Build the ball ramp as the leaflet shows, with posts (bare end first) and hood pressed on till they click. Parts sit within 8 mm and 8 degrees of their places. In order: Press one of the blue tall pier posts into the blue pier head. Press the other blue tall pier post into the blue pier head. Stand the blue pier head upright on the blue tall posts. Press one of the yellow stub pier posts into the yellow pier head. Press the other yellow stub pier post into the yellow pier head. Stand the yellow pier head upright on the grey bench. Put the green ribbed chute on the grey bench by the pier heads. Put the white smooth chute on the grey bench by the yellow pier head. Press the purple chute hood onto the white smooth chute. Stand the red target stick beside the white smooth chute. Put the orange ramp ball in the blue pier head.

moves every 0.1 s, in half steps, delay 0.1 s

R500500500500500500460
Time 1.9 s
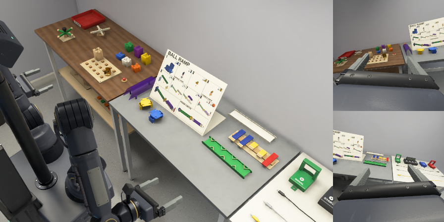C545 R497720385577521560563473428110e432651399 L345739553571509570565529430110e319657502

R503508515504500505460 L480500477
R507522540509500512460 L449500441
R512538567513498520460 L431500419
R516552591515496527460 L427500414
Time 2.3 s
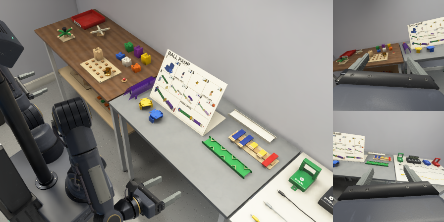C545 R499724391576523561565480427079e431650399 L337739545571510570565529430110e318658503

R518560605514494531468 L447498437
R518562605510494530500 L479498474
R519564603505492529500
R519564603501492528500
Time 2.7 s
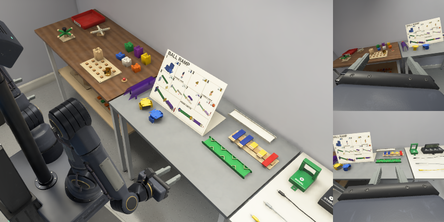C545 R503737414566533567571502429040e430651397 L328739534571510570565529430110e313660504

R518566602493492525500 L500500500
R517568603489490524500
R516570601482490524500
R517570596475492523500
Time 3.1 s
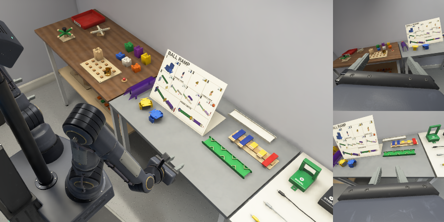C545 R507752436554549569574513434040e440653394 L328739534571510570565529430110e313660504

R519572597469492521500
R518572595464494520500
R518574595460494520500
R517574593457496520500
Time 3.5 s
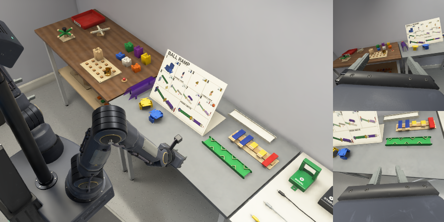C545 R511768458540572556576509435040e456657397 L329739534571510570565529430110e313660504

R512562577461496518500
R508544559469498511500
R507524530482500507500
R501508511493500502500
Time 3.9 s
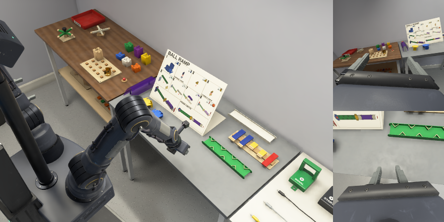C545 R513781473530588536577500436040e471664414 L329739534571510570565529430110e313660504

hold
hold
R500498500
hold
R501498498 L500498497
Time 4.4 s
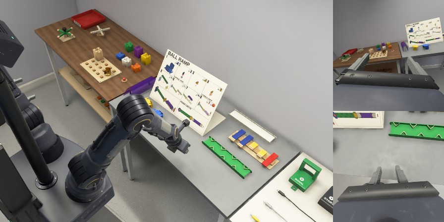C545 R513781474529589535577500436040e472665416 L329739534571510570565529430110e313660504

R500488497e499488502 L500488497e500488497
R500470497e498470503 L498470499e498470499
R498456499e500458500 L498458499e500458500
R500454500e500458497 L498456499e503456500
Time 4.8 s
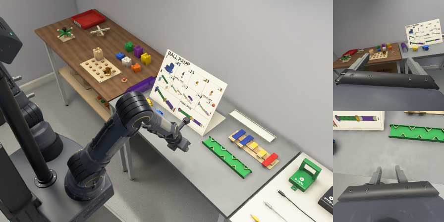C545 R513776474529589535577500436040e471661416 L329734534571510570565529430110e313657504

R500460497e500460500 L500460497e500460500
R500470497e502468504 L500468497e495468504
R498488499e504486505
Re500498503
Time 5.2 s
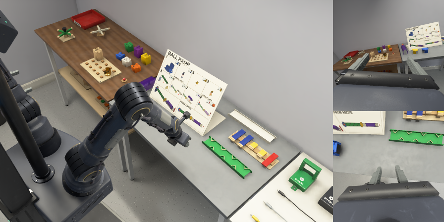C545 R513769473529589535577500436040e472653416 L329727534571510570565529430110e313649504

hold
hold
hold
B501499499
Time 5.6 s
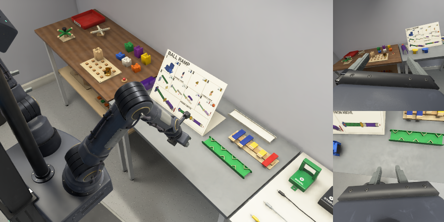C545 R513769474529589535577500436040e472652416 L329727534571510570565529430110e313648504

B507495496
B517488490
B528479483
L509498502 B537472478
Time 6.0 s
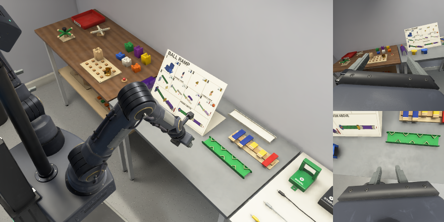C545 R519769472531589534575500434040e475652416 L336727536573509568564529428110e318648506

B544468474
B547465472
B548464472
B544467474
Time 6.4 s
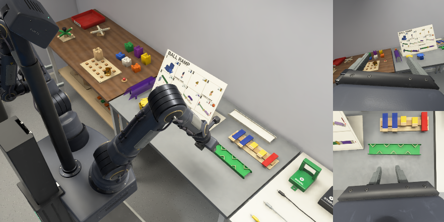C545 R547769466533589532570500428040e496652413 L369727545578510562558529423110e346648515

B540470476
B531477481
B521485487
B510493494
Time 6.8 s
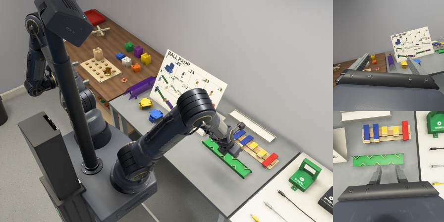C545 R568770458534589530565500424040e515652409 L396727549582510557552529420110e373648521

hold
hold
hold
hold
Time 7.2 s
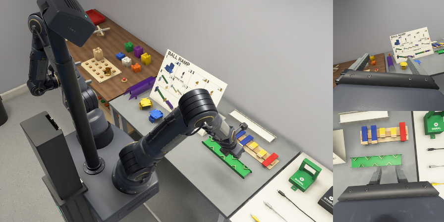C545 R569769458535589529564500423040e518652408 L397727549582509557552529420110e377648522

hold
hold
R507510533
R518520570
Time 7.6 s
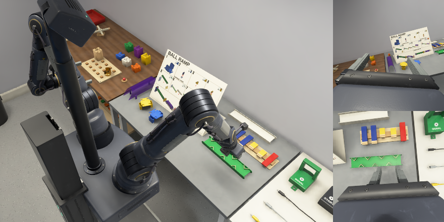C545 R570769458535589529564500423040e518652408 L398727549582510556552529420110e377648522

R523530598
R527532609
R527532613
R528534616
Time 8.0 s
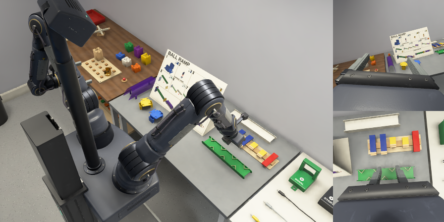C545 R575776481535589529564500423040e525659426 L398727549582510556552529420110e377648522

R527538613
R525540599
R520544565
R513544532
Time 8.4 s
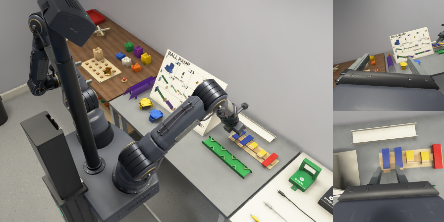C545 R581786504535589529564500423040e532672443 L398727549582510556552529420110e377648522

R505524507
hold
R499498497
hold
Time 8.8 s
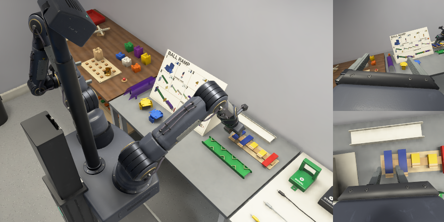C545 R582790507535589529564500423040e533678448 L398727549582510556552529420110e377648522

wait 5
R499498497
R500496496
hold
hold
R498500499
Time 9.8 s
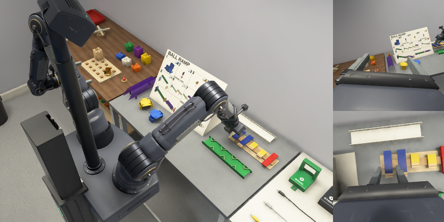C545 R582790506535589529564500423040e533678448 L398727549582510556552529420110e377648522

R500504500e498504508
R502524501e501516519
R503542504e506530523
R504538502e505528521
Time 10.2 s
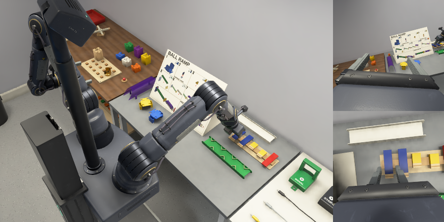C545 R583794507535589529564500423040e533679450 L398727549582510556552529420110e377648522

R502522501500500500460
R500508500
hold
hold
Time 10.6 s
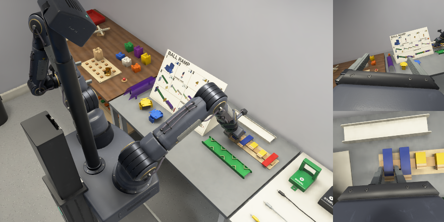C545 R583799507535589529564500423027e534684453 L398727549582510556552529420110e377648522

hold
hold
R499496497 L504500497498500499460
R497478496 L528504503487504500460
R491458495502498501500 L556508509475508500460
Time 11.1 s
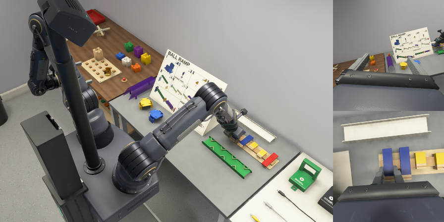C545 R583798507535589529564500423027e534683453 L399727549582510556552527419110e377648522

R468440488505486498500 L586510513462512500500
R438432481511472497500 L604514516453516500460
R413432477515460497500 L615516517450518501460
R399440477519454499500 L614518514453520505460
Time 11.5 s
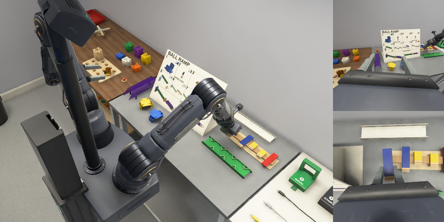C545 R574785505532587539575503433027e531672445 L419730553588525541542501409069e386642513

R389444480523452499500 L618518512453522507460
R386450490528452499500 L614516510460522508473
R388458503531452501500e515496420 L614518506465522511500
R391468515533454501500e524514440 L614520501468522515500
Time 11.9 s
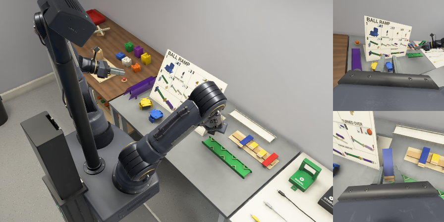C545 R550773501515577563593510466027e528661428 L445734556591540515527472408020e387641511

R394476526538456502500e527524474 L615522495472522519500
R398482535542460502500e532536499 L613524491477522522500
R398486544546462502500 L613524487480520526500
R401488552549466501500 L613526487483518529500
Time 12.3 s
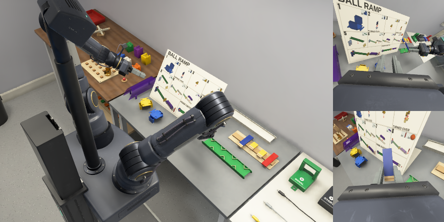C545 R527768508491555583599515500027e533666421 L471740555584554490517456412020e387646524

R416490567550474499500 L608526487488518532500
R432494582553480498500 L610528488489518535500
R469496599547486495500 L608528488490514537500
R498496607542494493500 L604528487490512540500
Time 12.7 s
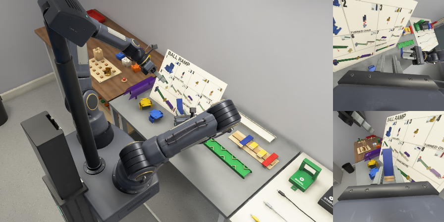C545 R511766524475522594597509524027e543684432 L495746553566570473517451414020e401652539

R513496588531498493500 L581522488494508533500
R517500558518502496500 L554514492497504523500
R510498528 L523504494498502512500
R503498508
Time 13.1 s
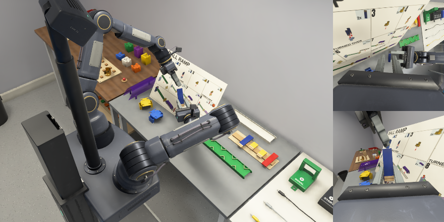C545 R513766541474504596596500526027e546699443 L511750551547582466523452415020e424658542

hold
hold
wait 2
R500500500
L499496497
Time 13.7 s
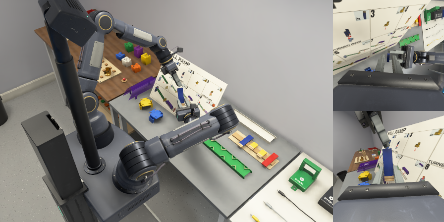C545 R514766542474504597597500526027e546700443 L512751551546582466523452416020e426658542

R498500499
hold
hold
L501522489
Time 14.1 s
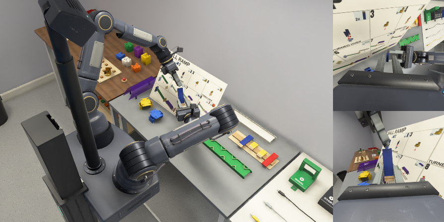C545 R514766542474504597597500526027e546700444 L512750551546582466523452416020e426658542

L504544479498502499500
L506540480
L503524486500500500480
L499508493
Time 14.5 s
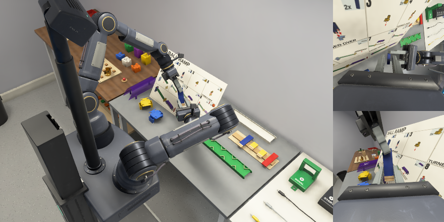C545 R514766542474504597597500526027e546700444 L513758548546581465522451416020e429661544

hold
hold
hold
hold
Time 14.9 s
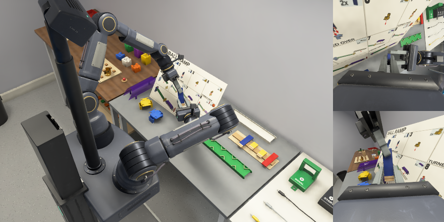C545 R514766542474504597597500526027e546700444 L513759547546582465522451416007e429661544

R499498497502500501514
R499498497502500501509
hold
R499498497501500498500
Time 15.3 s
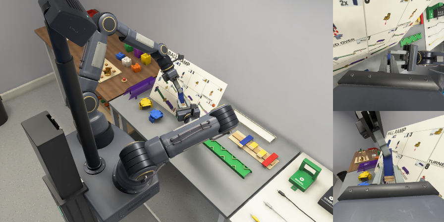C545 R514766542474503597597501526035e546700444 L513759547546582465523451416007e429661544

R501498494
R508498472500500500500
R521500448496504503500 L497500496501502498500
R551504436483516507500 L488502498505512496500
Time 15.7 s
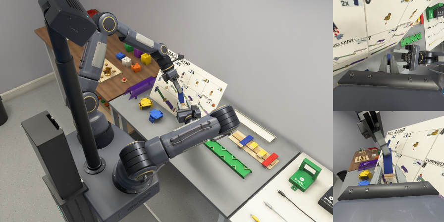C545 R515766538475504597597500525036e546700442 L513759547546582465522451416007e429661544

R582510439470528509500 L477504501511524492500
R596516446463536510500 L465508502515536488500
R600520451458540512500 L456512502520546483500
R596518455460538513500 L452514506521550482500e466512525
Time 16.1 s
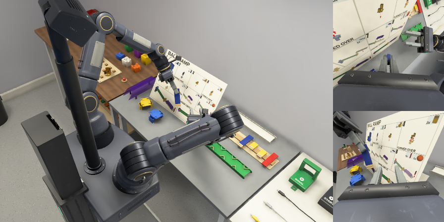C545 R534769525496526597599511502036e546689430 L507760548544582463500459409007e426662546

R597518453460538513500 L450514505520552483500e467514524
R597518452458540512500 L451514504522552484500e470510518
R596518451458540512500 L453512503522550484500
R596516451460540513500 L453514505521550482500
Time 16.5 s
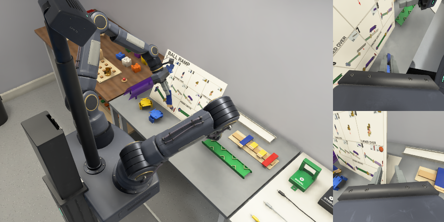C545 R555774515519555581593516468036e540676427 L496764549540583460459477412007e418664551

R594518450460540513500 L453516505520550483500
R595518448458540512500 L453524505520548483500
R593522447460538513500 L460532504518542487500
R584536451462536512500e504524540 L477534501511524492500
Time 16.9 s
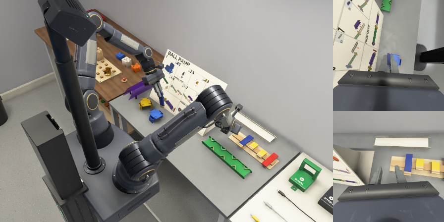C545 R576778504532579553578510438036e533669432 L486769550536584459428497431007e412665554

R577550457466532509500e517544541 L492528498504508497500
R550550474478520504500e520544535 L498516499
R522540493e515534528
R504520502e505518516 L498498499
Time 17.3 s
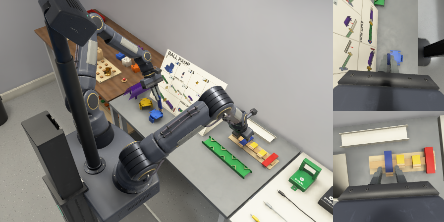C545 R590788497534589529564501423036e536676439 L485774551534584459423500436007e412669556

R497506501
hold
hold
hold
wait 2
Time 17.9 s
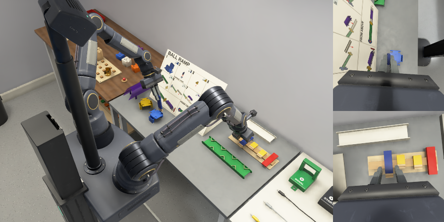C545 R590790497535589529564500423036e537678441 L485774551534584459423500436007e412669556

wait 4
L498502499
L498506499502500501500
L498508499
L497508496
L497508496
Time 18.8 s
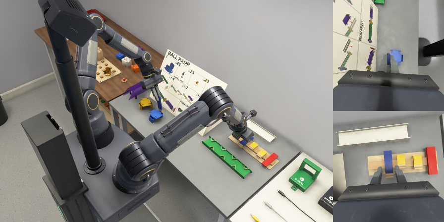C545 R590790497535589529564500423036e537678441 L485775551534585459423500436007e412669556

L496508498
L496510498
L499510497
L498506499
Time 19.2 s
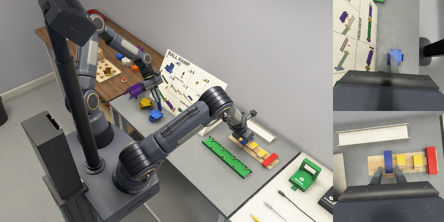C545 R590790497535589529564500423036e537678441 L484777550534585460423500436007e413670557

L496502503502500501500
L497500501504500505500
L502500496508500506500
L504502493510500507500
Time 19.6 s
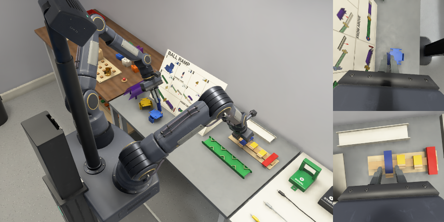C545 R590790497535589529564500423036e537678441 L484779551533586461423500436007e414670557

L502500492511500508500
L502502492511500508500
L504502493510500507500
L504504493510500507500
